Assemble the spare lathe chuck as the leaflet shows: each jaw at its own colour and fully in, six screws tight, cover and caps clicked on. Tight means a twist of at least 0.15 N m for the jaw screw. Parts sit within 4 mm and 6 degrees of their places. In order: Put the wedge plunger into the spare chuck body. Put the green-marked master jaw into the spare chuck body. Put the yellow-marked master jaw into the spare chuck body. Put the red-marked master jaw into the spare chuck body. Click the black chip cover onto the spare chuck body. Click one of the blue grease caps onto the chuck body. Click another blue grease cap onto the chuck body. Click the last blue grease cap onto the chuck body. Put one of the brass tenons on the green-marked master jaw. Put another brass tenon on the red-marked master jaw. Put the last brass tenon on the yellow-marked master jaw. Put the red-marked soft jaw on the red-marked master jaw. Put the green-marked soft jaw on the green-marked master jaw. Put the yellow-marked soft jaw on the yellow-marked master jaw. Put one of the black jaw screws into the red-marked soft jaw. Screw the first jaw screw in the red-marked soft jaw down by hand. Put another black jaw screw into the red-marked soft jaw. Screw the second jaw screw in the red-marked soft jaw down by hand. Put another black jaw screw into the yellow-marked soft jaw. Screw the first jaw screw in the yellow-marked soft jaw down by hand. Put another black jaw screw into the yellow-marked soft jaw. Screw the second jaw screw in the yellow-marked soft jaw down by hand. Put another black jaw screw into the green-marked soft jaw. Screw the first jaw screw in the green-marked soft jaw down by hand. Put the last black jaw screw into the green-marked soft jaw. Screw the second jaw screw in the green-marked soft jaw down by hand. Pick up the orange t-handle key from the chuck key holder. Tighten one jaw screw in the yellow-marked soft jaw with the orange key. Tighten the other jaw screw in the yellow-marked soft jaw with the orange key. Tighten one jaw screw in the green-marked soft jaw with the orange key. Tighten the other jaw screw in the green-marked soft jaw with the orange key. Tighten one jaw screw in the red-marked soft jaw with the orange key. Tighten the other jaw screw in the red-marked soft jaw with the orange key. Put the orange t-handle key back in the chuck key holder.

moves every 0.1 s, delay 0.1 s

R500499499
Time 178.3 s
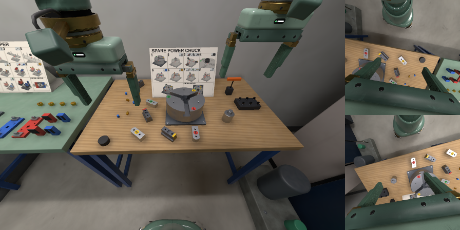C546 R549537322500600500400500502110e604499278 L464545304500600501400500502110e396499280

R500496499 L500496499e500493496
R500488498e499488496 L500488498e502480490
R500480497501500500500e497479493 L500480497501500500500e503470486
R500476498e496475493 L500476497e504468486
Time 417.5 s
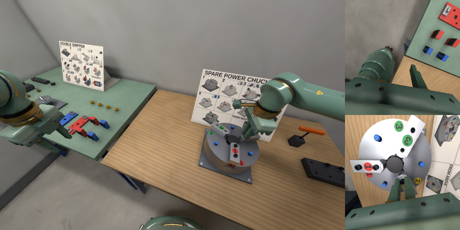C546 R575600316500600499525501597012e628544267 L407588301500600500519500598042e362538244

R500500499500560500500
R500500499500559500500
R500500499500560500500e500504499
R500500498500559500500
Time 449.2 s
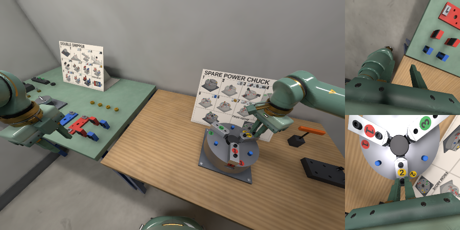C546 R585600318500600499483501599012e630544262 L407588301500600500519500598042e362538244

R500500500500560500500
R500500500500559500500
R500499500500559500500
R500499500500559500500
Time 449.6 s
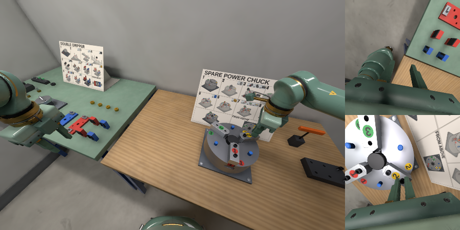C546 R585600318499600499567502575012e630547261 L407588301500600500519500598042e362538244

R500499500500559499500
R500499500500559499500
R500499500500559500500e500503499
R500499499501560500500
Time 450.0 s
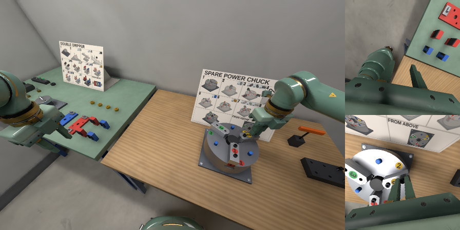C546 R585600318499600500600501495012e630550261 L407588301500600500519500598042e362538244

R500499499500560499500
R500499500500560500500
R500499500500559500500
R500499500500559500500
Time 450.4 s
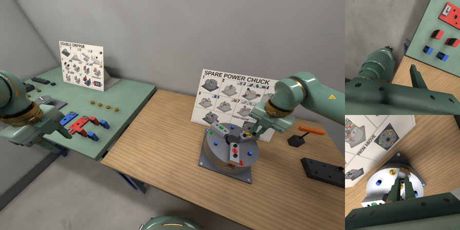C546 R585600318500600501558501418012e630552261 L407588301500600500519500598042e362538244

R500499500500559500500
R500499500500559500500
R500499500500559500500
R500499500500560500500
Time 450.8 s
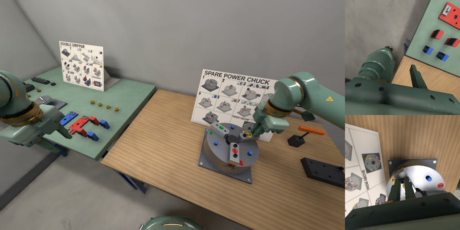C546 R586600318501600501473501404012e629556261 L407588301500600500519500598042e362538244

R500499500500555500500
R499499499500534500500
R499499500501512500500
hold
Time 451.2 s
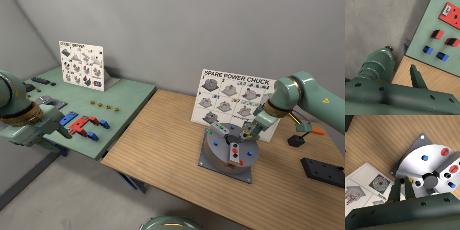C546 R586600318501600500415501447012e628560261 L407588301500600500519500598042e362538244

R499499500500500500500
hold
hold
R500499500500475500514
R499499500500450500508
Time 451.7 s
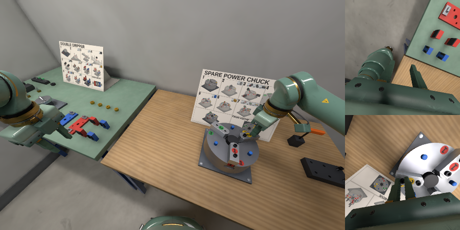C546 R586600318501600500414501449012e628560261 L407588301500600500519500598042e362538244

R499499499500441500500
R500500499500441500500
R501500500500440500500
R500499500500441500500
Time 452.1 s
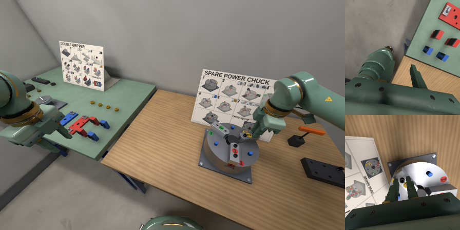C546 R585600318501600501478501402020e629556261 L407588301500600500519500598042e362538244

R500499499500441501500
R500499499500440501500
R500500500500442500500
R500500500500441500500
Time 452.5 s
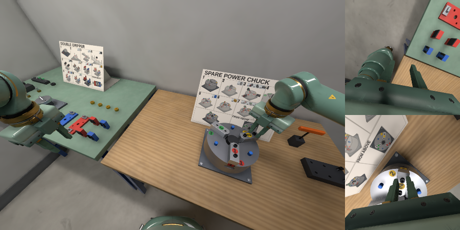C546 R585600318499600501562501422020e630552261 L407588301500600500519500598042e362538244

R500499499500440500500
R500499499500441500500
R500499499500441500500
R500499500500441501500
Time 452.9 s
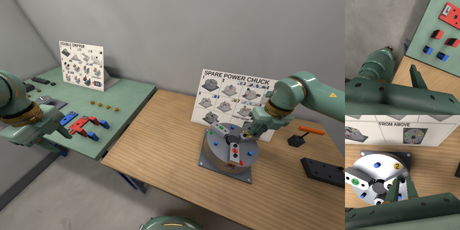C546 R585600318499600500599501489020e630549261 L407588301500600500519500598042e362538244

R500499500500440501500
R500500499500441500500
R500500499500440500500
R500499500500441500500
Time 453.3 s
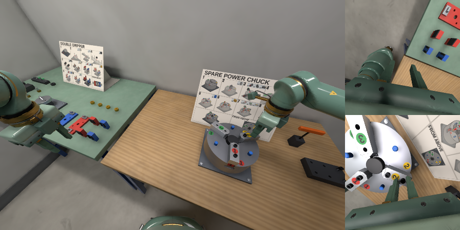C546 R585600318499600499562501578020e630546261 L407588301500600500519500598042e362538244

R500499500500442500500
R500499499500441501500
R500499499500440501500
R500499500500448500480
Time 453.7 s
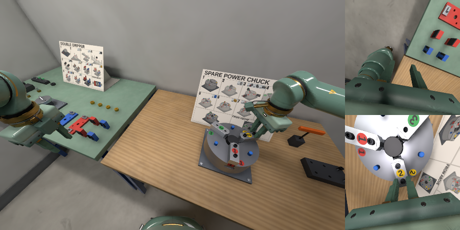C546 R585600318500600499479501598020e630544262 L407588301500600500519500598042e362538244

R500500500500490500500
R500500500500535500500
R500500500500555500500
R500500499500559500500
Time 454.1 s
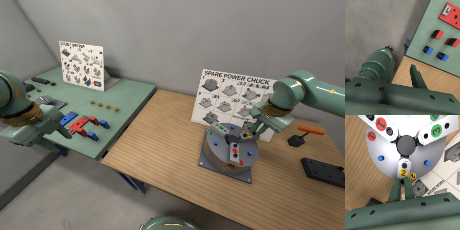C546 R585600318500600499462501593010e630544262 L407588301500600500519500598042e362538244

R500500499500560500500
R500500499500561500500
R500500499500559500500
R500500499500559500500
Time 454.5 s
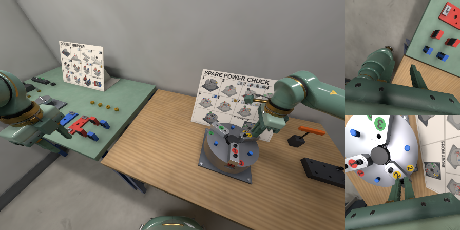C546 R585600318499600500549501587010e630546261 L407588301500600500519500598042e362538244

R500500499500559500500
R499500499500558500500
R499500499500558500500
R499500499499560500500
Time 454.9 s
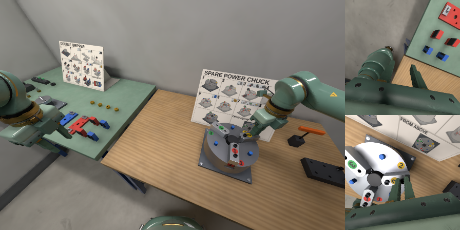C546 R586600318499600501599501517010e630549261 L407588301500600500519500598042e362538244

R499500499500560500500
R499500499500560500500e500504499
R499500499500559500500
R499500499500559500500
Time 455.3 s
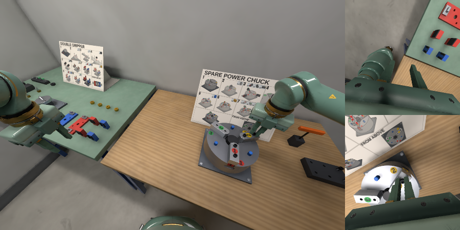C546 R585600318500600501574501433010e630552261 L407588301500600500519500598042e362538244

R500500500500559500500
R500500500500560500500
R499500500500558500500
R500500500501559500500
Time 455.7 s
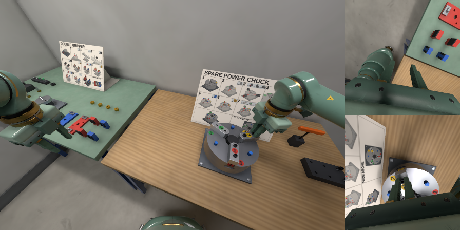C546 R586600318501600501495501400010e629555261 L407588301500600500519500598042e362538244

R500500500501559500500
R500500500500555500500
R500500501500534500500
R500500501501513500500
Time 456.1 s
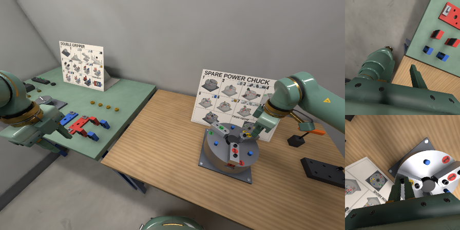C546 R586600318501600500420501439010e628559261 L407588301500600500519500598042e362538244

hold
hold
R500500501500499500514
R500500501500499500511
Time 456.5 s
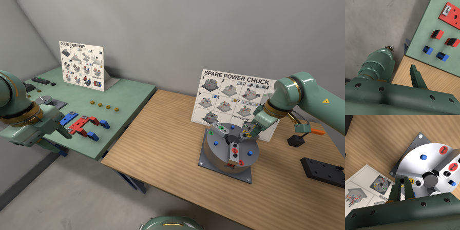C546 R585600318501600500414501449010e628560261 L407588301500600500519500598042e362538244

hold
hold
R500497499
R501486499
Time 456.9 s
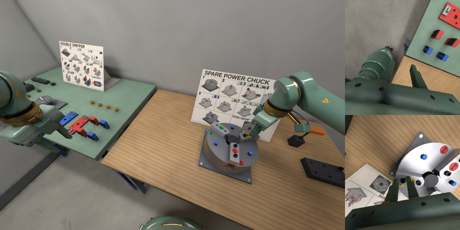C546 R585600318501600500414501449021e628560261 L407588301500600500519500598042e362538244

R504476498500498500500
R519485492500487500500
R535501484500475500505
R544510479500469501500
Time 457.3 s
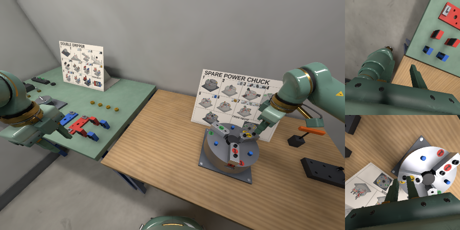C546 R587594318501600500416501445021e630555259 L407588301500600500519500598042e362538244

R546512479500467501500
R544513480500468500500
R544513480500468500500
R545514479500468500500
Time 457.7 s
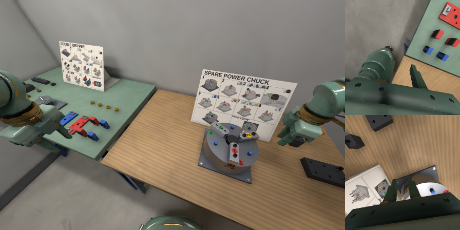C546 R608599308500600501455501411026e637547241 L407588301500600500519500598042e362538244

R545513479500468500500
R545513479499468500500
R545513480500468500500
R545513480500468500500
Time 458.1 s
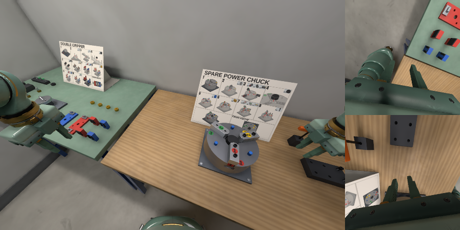C546 R628606299499600500502500400026e638536229 L407588301500600500519500598042e362538244

R545514479500468499500
R545514479500468499500
R545513479500467500500e499496493
R544513479500468500500e500502495
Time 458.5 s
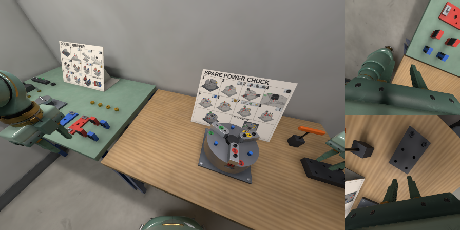C546 R648612290500600500549500413026e638530224 L407588301500600500519500598042e362538244

R543513481500469499500e500503498
R537511483500473499500
R528508487500480500500
R515504493500489500500
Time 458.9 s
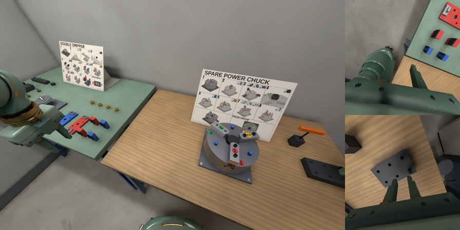C546 R665617282499600500582500443026e638530223 L407588301500600500519500598042e362538244

hold
hold
hold
hold
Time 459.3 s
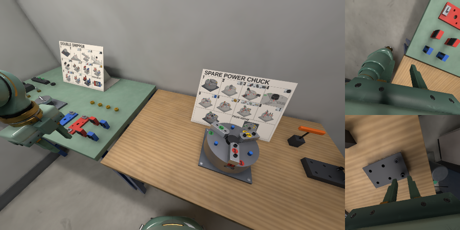C546 R669618280499600500587500451026e638531223 L407588301500600500519500598042e362538244

hold
R502506501
R504512503501500499500
R503515502
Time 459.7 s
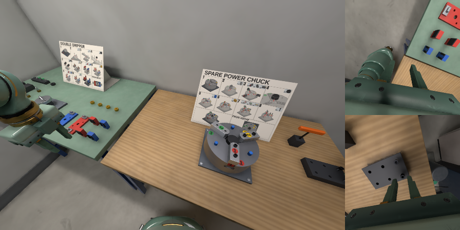C546 R670620280500600500587500451026e638532224 L407588301500600500519500598042e362538244

R501512500
R500507500
hold
hold
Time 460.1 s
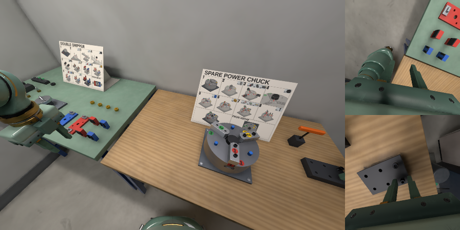C546 R670625281500600500587500451026e638535226 L407588301500600500519500598042e362538244

R500499499500500500474
hold
hold
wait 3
R500484500
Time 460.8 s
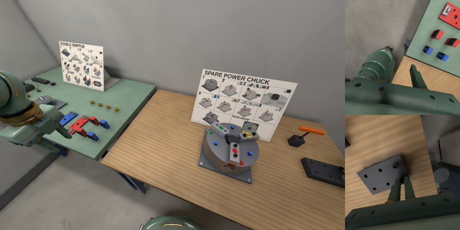C546 R670625280500600500587500451011e638534226 L407588301500600500519500598042e362538244

R498467501500498500500
R490456503500492500500
R480454507500485500500
R469463511499475501500
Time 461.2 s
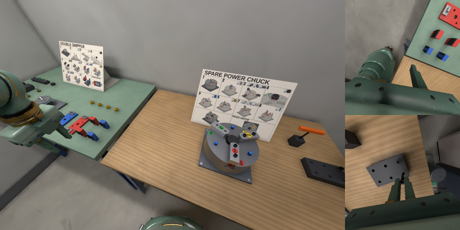C546 R669613281501600501590500456011e637529222 L407588301500600500519500598042e362538244

R460475515499467501500
R455485517500464501500
R453490517500463501500e501503502
R453492516500462501500
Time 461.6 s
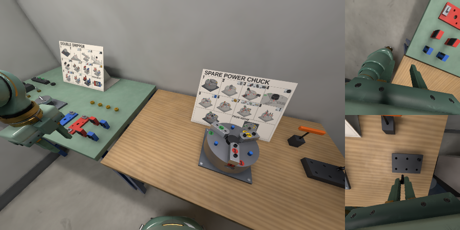C546 R653600287501600500600499498011e636523220 L407588301500600500519500598042e362538244

R454493517500463501500
R454493517500463501500
R454493517500463501500
R455492516500464500500
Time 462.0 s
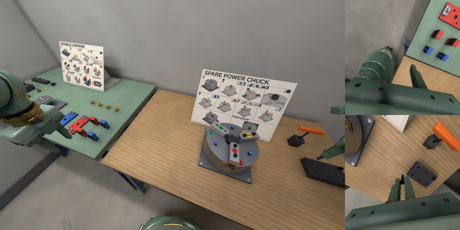C546 R633597295500600501585499552011e637527224 L407588301500600500519500598042e362538244

R456492516500464500500
R455492517500463501500
R455493517500464501500
R455493517500464500500
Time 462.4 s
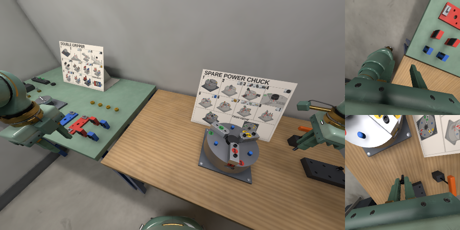C546 R614594302500600501545499589011e638540233 L407588301500600500519500598042e362538244

R454492517500463500500
R454492516500463500500
R454492516500463500500e485506542
R455492516500464500500e484497541
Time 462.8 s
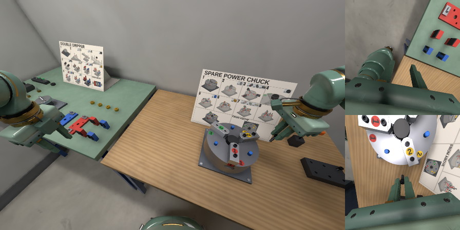C546 R594591310500600501491499600011e633554251 L407588301500600500519500598042e362538244

R456492516500464501500e482491540
R456492516499463501500
R455492516500464501500
R455493516500465501500e475489535
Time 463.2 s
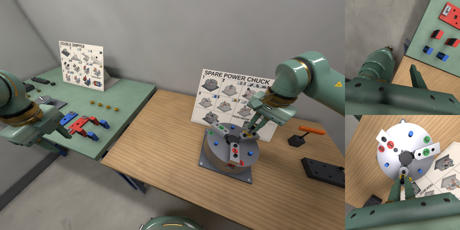C546 R577587316500600500445500584011e625551269 L407588301500600500519500598042e362538244

R459496514500466501500
R473507509501477501500
R489517504501491501500
R498513501
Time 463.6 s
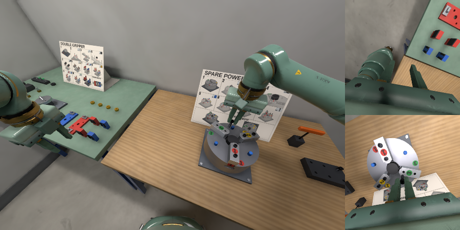C546 R558587323500600499410500544011e616549282 L407589301500600500519500598042e362538244

R500504499500500500500
hold
hold
R501500500
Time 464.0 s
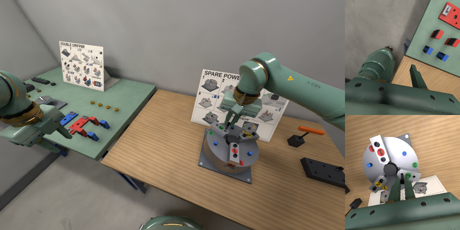C546 R557590323500600500410500543011e615550282 L407589301500600500519500598042e362538244

R501501500
R501503499
R501504498500500499500
R501504498
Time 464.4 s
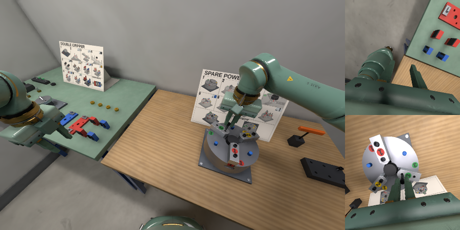C546 R557591323500600500410500543011e615551282 L407589301500600500519500598042e362538244

R500504499
R500504500
R500505500
R500505500
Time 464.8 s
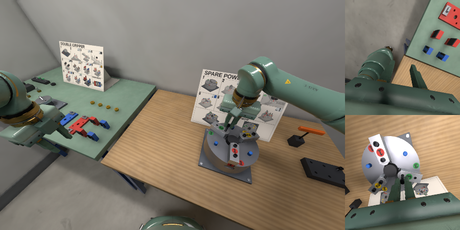C546 R557593323500600499410501543011e615552282 L407589301500600500519500598042e362538244

R500505499
R500504499
R501504500
R501505500
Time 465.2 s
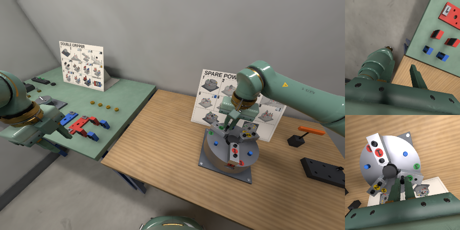C546 R557595323500600500410501543011e615553281 L407589301500600500519500598042e362538244

R500505499
R500504499
R500504500
R500505500
